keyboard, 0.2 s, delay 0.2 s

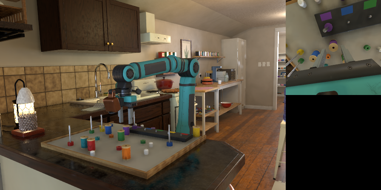R -91 253 1119, 0 100 0, 80 0 -60, 48. Camera 337, 0 12 99, 100 4 0

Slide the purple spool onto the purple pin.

> f15
